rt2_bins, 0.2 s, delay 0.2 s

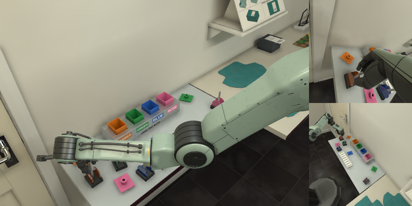R 641 336 93, 0 0 -100, 65 -76 0, 24, tips 19 35 149, 30 78 150, 8 78 150, -14 49 79. Base. Camera 34 570 843, 57 -54 -62, -71 -70 -4

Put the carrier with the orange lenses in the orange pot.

0 128 128 128 128 128 128 226 128 130 128 128 126 128 128 125 128 128 128 128 128 128 128
